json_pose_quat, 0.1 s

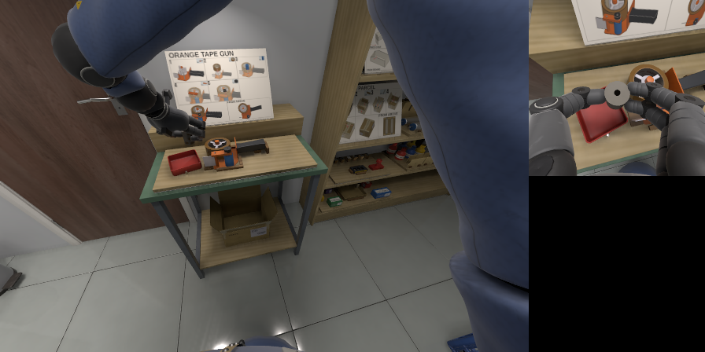R 715 305 140, 67 2 -74, 3 -100 0, 26, tips 0 -26 158, 15 23 159, -15 23 160. Base. Camera 140 3 452, 75 3 -66, 4 -100 0
{"arm": {"position": [0.715, 0.305, 0.140], "rotation": [0.004, -0.933, -0.015, -0.359], "gripper": 0.026, "thumb": [0.000, -0.026, 0.158], "index": [0.015, 0.023, 0.159], "middle": [-0.015, 0.023, 0.160]}, "base": [0.000, 0.000, 0.000]}

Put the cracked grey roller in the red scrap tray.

{"arm": {"position": [0.707, 0.341, 0.124], "rotation": [-0.004, -0.931, 0.006, -0.365], "gripper": 0.012, "thumb": [0.000, -0.020, 0.155], "index": [0.015, 0.018, 0.157], "middle": [-0.015, 0.016, 0.156]}, "base": [0.000, 0.000, -0.001]}
